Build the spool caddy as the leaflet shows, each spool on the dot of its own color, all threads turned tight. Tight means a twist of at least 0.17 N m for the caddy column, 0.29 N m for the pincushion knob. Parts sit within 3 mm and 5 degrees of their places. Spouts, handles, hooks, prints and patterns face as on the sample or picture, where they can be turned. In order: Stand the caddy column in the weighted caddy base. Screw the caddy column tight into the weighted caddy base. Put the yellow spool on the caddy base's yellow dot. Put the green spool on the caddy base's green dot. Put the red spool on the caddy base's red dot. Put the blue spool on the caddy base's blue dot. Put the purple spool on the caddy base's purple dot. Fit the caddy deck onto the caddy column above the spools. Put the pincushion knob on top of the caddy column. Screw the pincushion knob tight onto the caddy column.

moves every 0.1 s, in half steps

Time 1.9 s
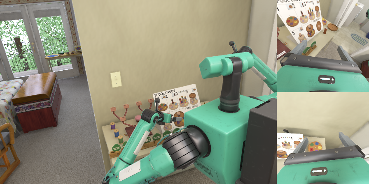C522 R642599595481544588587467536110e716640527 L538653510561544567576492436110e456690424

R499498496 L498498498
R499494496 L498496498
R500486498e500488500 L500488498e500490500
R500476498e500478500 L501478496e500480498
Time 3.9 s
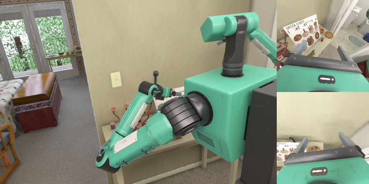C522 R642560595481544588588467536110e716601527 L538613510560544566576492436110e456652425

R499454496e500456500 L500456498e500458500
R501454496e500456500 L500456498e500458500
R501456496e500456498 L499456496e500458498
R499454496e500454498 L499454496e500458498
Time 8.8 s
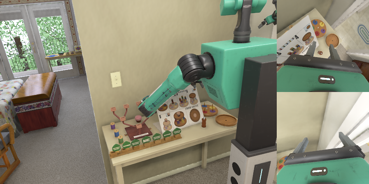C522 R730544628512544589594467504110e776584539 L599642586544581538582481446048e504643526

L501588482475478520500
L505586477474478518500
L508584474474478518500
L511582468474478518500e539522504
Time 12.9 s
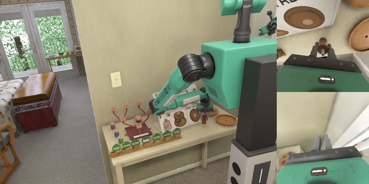C522 R721565629501547588595471514004e772603539 L606698570499600500600501502031e520647537

R457604511495484507500 L534436535500464498500e536482547
R457604511495486507500e473574472 L543450546500462500500e546472560
R455602509495486507500 L551462555500462500500e551466567
R452600505495486505500 L553470557500464500500e557472556
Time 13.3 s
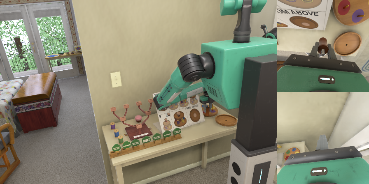C522 R712587632489550586594477525000e766619533 L615687580500600500596500529031e529642548

R449600500495486505500 L550472559500464500500e561482543
R446598494497484505500 L546472562502462500500
R444598490497484507500 L542474566502462500500
R442596489495486507500 L539476569502464500500e554472538
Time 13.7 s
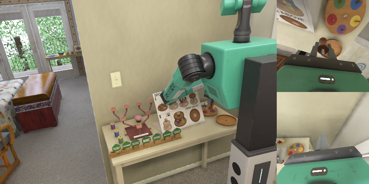C522 R701609632478552582591481536000e759632525 L625681594500600500584501554031e542639555

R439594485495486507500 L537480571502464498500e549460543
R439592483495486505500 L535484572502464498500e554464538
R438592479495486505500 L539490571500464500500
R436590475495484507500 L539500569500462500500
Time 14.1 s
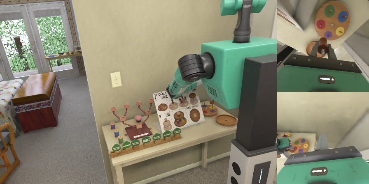C522 R688629629468554578588487546000e753640518 L634679610500600499567501574031e554632563

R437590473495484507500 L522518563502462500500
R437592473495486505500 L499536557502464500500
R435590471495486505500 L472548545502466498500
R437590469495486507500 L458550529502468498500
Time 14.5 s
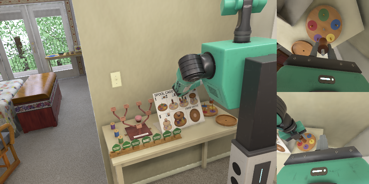C522 R675649624457555571583493555000e746647511 L635685622500600499545501589031e562630564

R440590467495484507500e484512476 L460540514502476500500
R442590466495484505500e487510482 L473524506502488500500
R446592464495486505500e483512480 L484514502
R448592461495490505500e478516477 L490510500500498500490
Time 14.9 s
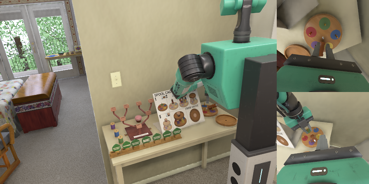C522 R663669617448556564577498564000e742650505 L629692625501600500534500594021e559633562

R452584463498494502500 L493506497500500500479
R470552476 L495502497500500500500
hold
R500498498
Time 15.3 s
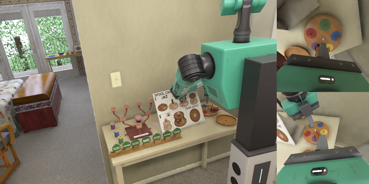C522 R656680612445556563575500566000e738653501 L628693624501600500534500594000e559633562

R500498498500500500540 L500498498500500500540
R495502497500488498540 L503484495500500500540
R493508495499474496540 L507466491500500500540
R495510497499466494500 L514444486500500500527
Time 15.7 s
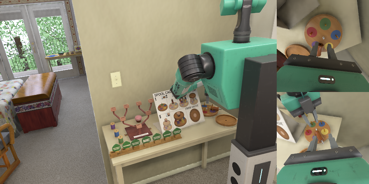C522 R655681612441556557569499573048e743649506 L629690624500600500534500594040e559632563

R495512495497462494500 L519428481
R495512493497460496500 L516418473
R497512490498460500500 L509416464e486480514
R497512490496462503500 L491428453e462478514
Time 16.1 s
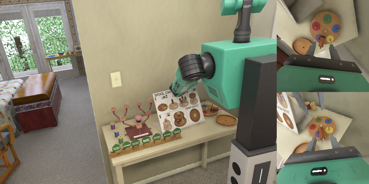C522 R655684611430559540549499587048e756636523 L632676620500600500534500594048e557629565

R497514490497462507500e505484546 L471444442e446488504
R495516491496464513500e483514523 L452466435e429488499
R493516491495466519500 L443484432e422494492
R493516493498472527500 L437494433
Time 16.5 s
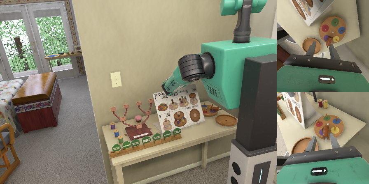C522 R654689609416553516521505598048e755636529 L624666606500600501534499594048e542627565

R493516497501482534500 L435502433
R494520499503494536500 L433504435e424508469
R492522503505506534500 L433504433e417488476
R491524505508518529500 L436504437e423488475
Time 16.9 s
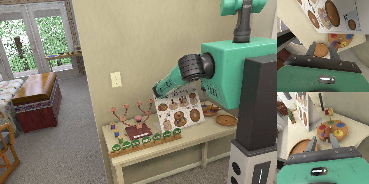C522 R653693610405530511514507599048e744648524 L611666593501600501534499594048e526628559

R491526507511528521500 L440504440
R493524509512530510500 L452504451
R497520509509526503500 L466500465
R499516506506518499500 L481500483
